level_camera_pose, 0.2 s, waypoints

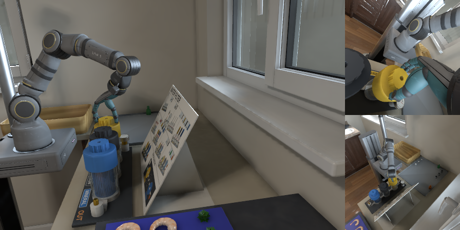R -252 274 872, 0 100 1, -93 0 37, 67, tips 10 -1 104, 19 79 105, 3 79 105. Base. Camera 449, -2 29 96, 100 5 0
R437568468500600501407500537067t500500500i500500500m500500500 B500500500

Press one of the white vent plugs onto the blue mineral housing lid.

R437568468500600501407500537066t503501500i499500500
